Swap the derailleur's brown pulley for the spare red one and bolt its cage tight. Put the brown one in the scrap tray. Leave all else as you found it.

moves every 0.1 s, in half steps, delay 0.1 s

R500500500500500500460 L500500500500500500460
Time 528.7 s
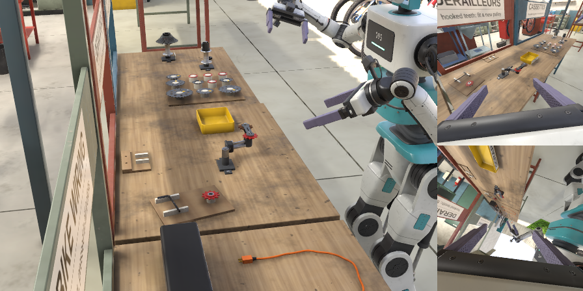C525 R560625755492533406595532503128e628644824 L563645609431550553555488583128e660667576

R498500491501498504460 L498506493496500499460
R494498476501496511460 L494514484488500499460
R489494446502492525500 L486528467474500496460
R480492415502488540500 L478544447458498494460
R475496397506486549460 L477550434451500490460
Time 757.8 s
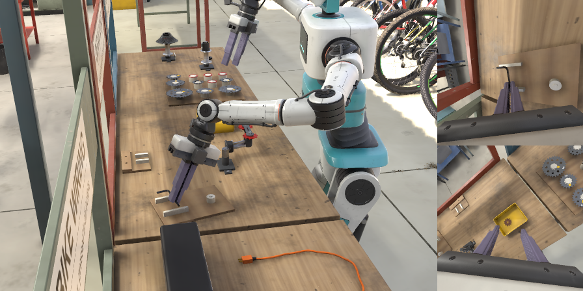C525 R506645731467594492554526580060e546590809 L464693574459589481583545534004e561623559

L500516500500500502514
L500510500
hold
hold
hold
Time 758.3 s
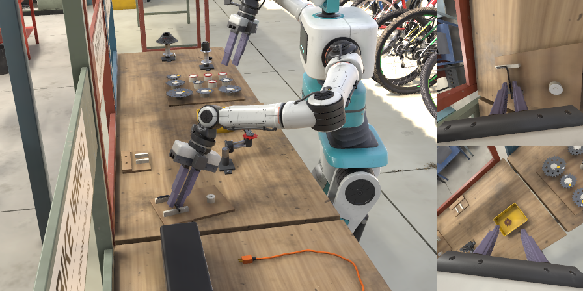C525 R506645731467594492554526580060e546590809 L464697574459589481582545534018e560624560

hold
L509482504
L520460509500500500540
L539430518500500500540
L555410526500500500521
L566404533
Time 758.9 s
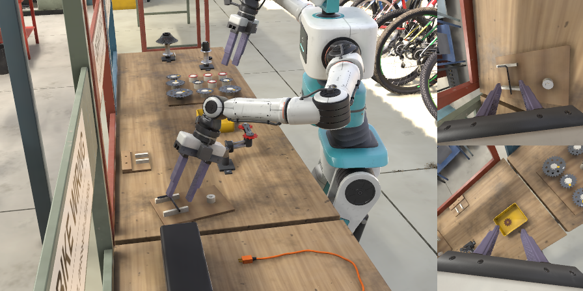C525 R505645731467594492554526580060e546590809 L468688576459589481582546534058e565621558

L568408534
L555430526
L535456517
L516480508
hold
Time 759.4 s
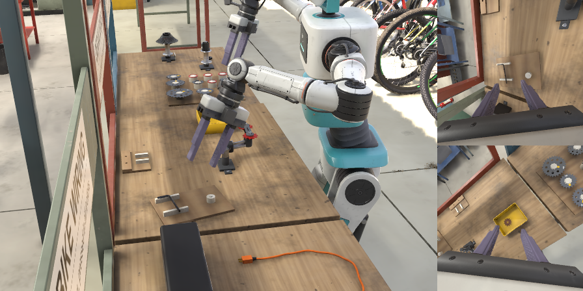C525 R506645731467594492554526580060e546590809 L483667583458589481582546534060e574616556

hold
hold
hold
hold
hold
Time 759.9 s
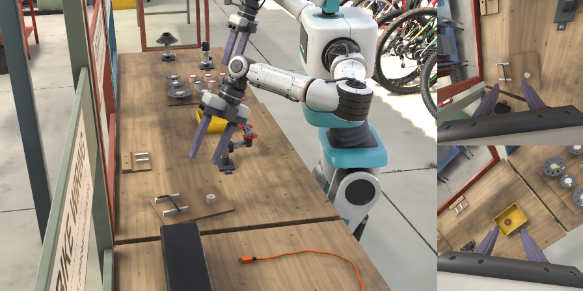C525 R506645731467594492554526580060e546590809 L484667583459589481582545534060e574616556

hold
hold
hold
hold
hold
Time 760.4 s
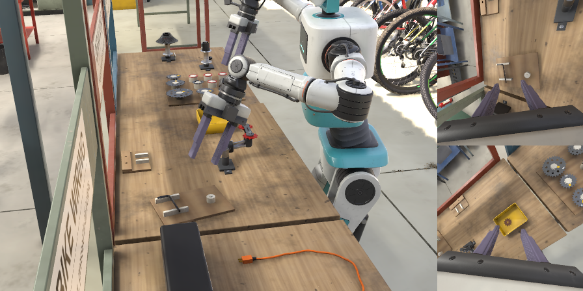C525 R506645731467594492554526580060e546590809 L484667583459589481582545534060e574616556

done
